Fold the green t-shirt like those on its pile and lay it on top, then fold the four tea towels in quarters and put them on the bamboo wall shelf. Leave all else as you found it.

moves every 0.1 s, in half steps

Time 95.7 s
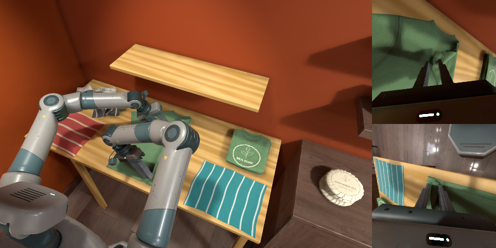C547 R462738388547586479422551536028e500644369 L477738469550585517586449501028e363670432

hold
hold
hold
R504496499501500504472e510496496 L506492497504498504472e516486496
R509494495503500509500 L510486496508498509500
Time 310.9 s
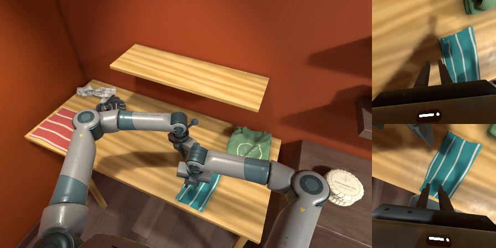C547 R510729371495599512597507478026e590653329 L507733408514599501580490440026e413660397

R488504487493542498500e476492515 L528498501496464501500e537494501
R486502485493542498500 L528498504499464501500
R488502487492542500500 L530496502499464501500
R486502488492540500500 L530498502499466501500
R486504488493540498500 L528498504496464501500
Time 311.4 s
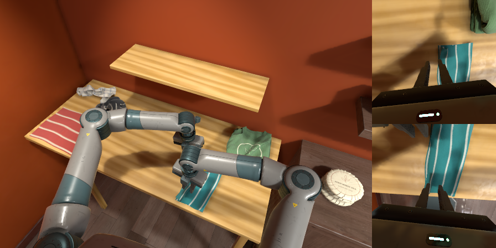C547 R507730369499600507586504448026e585651332 L513733409512599502593489464026e421658397

R488504487492542497500 L528498501496464501500
R488504487492542497500 L527498502496464501500
R488502487493542498500 L528498501499466501500
R488502487493542498500 L528498504499466501500
R486502488493542498500 L528498501497466500500
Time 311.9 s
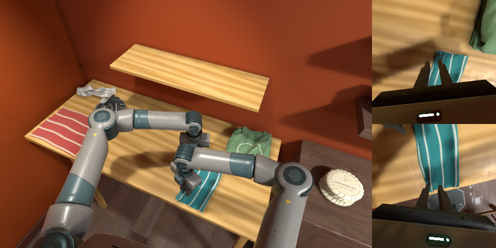C547 R505731366502600501565499424026e581651334 L519733410510599502599490490026e428658397

R485504487493542498500 L530498502497464500500
R486504488493542498500 L528498501496464501500e540496495
R488504487493542498500 L530498502497464503500
R488504487492540500500 L528496501499466501500
R489502488493534498500 L524498499499470501500
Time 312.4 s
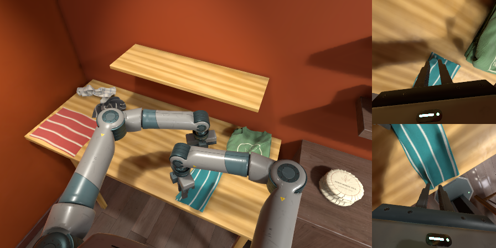C547 R502732364503600494538494408026e577651336 L525733411509600502598491516026e436657396

R492502491494526500500 L517498500497478500500
R495500494497516500500 L511498500499486499500
hold
hold
hold
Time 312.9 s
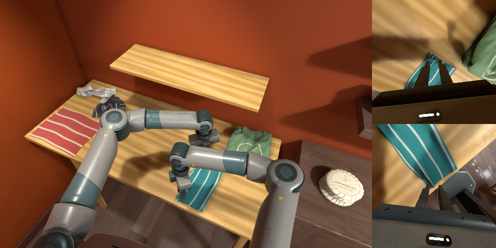C547 R500733363502600492527491404026e576651337 L528733412509600502596491527026e438658395

hold
R500504497 L499504499
R497512497 L500512497
R496522496 L499524496
R493530496 L500530494
R492536494 L500536494
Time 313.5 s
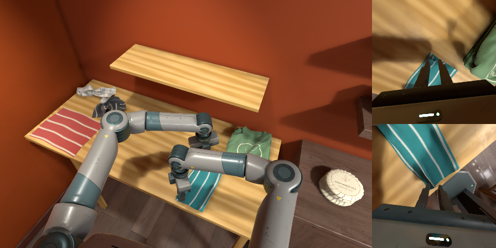C547 R500736363502600492527491404026e576653337 L528736411509600502596491527026e438660396

R492538494 L500536494
R493532496 L500532494
R494524497 L502522496
L502512496
hold
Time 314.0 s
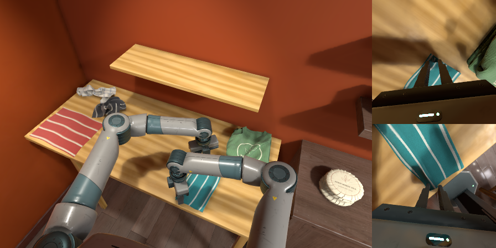C547 R498743363502600491527491404026e574657338 L528743411509600502596491527026e439663396

R500500497 L500500497
hold
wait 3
R499500501500500500474 L497500497500500500474
R498500504 L494500497
R497500506 L493500496
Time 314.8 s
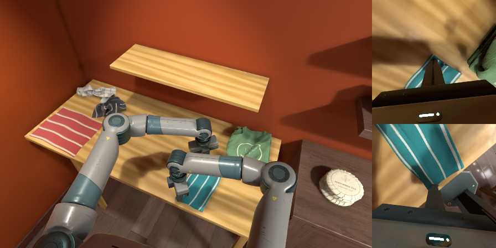C547 R498743363502600492527491404000e574658339 L527743411509600502596491527002e438664396

R498500504 L492500497
R498498504 L493500496
L494500497
R499498501
hold
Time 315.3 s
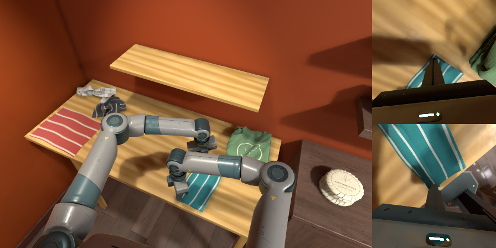C547 R498743364502600491527491404000e573658339 L526743410509600502596491527002e437664396

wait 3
R501494499
R501490499
R501488499
R500488497
hold
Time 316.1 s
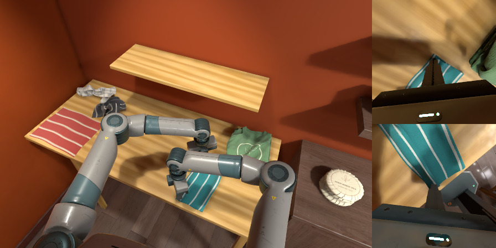C547 R498742364502600492527491404000e574657339 L526743410509600502596491527002e437664396

R500494497
hold
hold
hold
R502498496503500500524
R502498493506500500500
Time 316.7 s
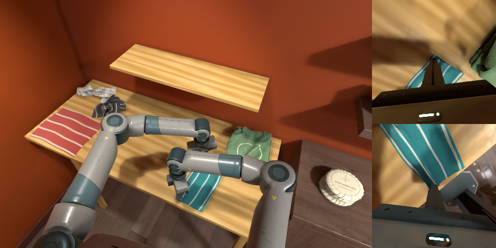C547 R498741364502600492527492404012e574657339 L526743410509600502596491527002e437664396

R505498490510500502500
R506498489514500503500
R506498489518500505500e527490485
R505500490518500505500e523490487
R503504492514500503500 Le507496499
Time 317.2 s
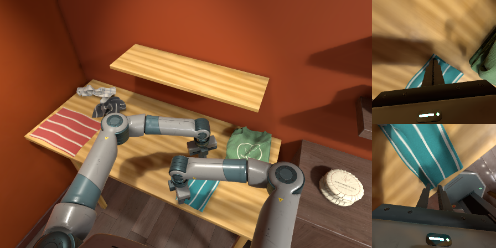C547 R499741362499600503527503404024e578654336 L526743410509600502596491527002e437664396

R502510496
R500512497
R500510497
hold
hold
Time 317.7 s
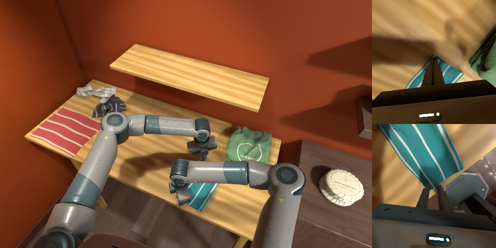C547 R499743362499600505527505404024e579655336 L526743410509600502596491527002e437663396

hold
R499500499504502502500
R499502499508502503500
R500502497508500503500
R501500499
hold
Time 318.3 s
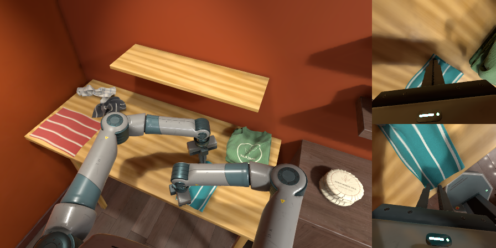C547 R499744362498600509527509404024e580656335 L526743410509600502596491527002e437663396

hold
hold
R499498501500500500490
R498498504500500500490
R497498506500500500492
R497498506500500500493
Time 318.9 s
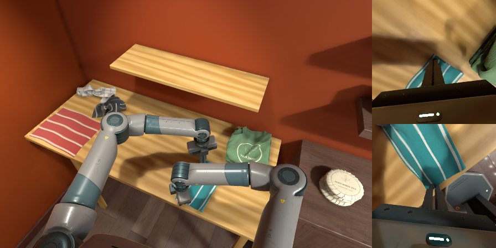C547 R499744363497600509527510404007e580656335 L526743410509600502596491527002e437663396

R497496506
R498496504501500501495
hold
R500498500
hold
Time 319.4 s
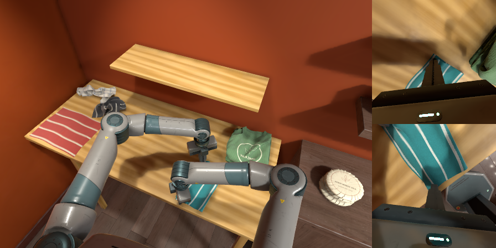C547 R498743364497599510527510404000e580656336 L526743410509600502596491527002e437663396

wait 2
R500494497 L499492499501506501500
R500488497500502500500 L497484497504514502500
R501480499 L496472498503526500500
R499474499501500499500 L493466501504534499500
R499472499500496497500 L490464504502538496500
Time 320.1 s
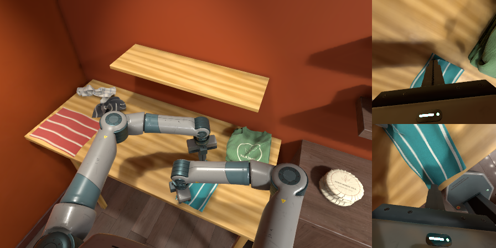C547 R499741364497599510526510404000e580654335 L525740411509600503598491514002e436661396

R496474498499494496500 L490468504500540494500
R497478500497492494500 L487472507497540494500
R497480500499492493500 L487476507496542496500
R497480500499492493500 L486476508495542494500
R496480498499492493500 L486476508496540493500
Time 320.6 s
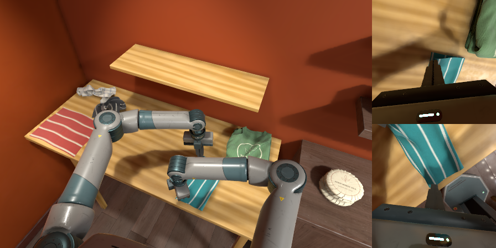C547 R498737364500600509531508405000e577650336 L523734412513599498598487487002e431661397

R496482498499494493500 L486476508497534494500
R497484500 L489480505499526496500
R497488500500498497500
hold
L501496499500502500500
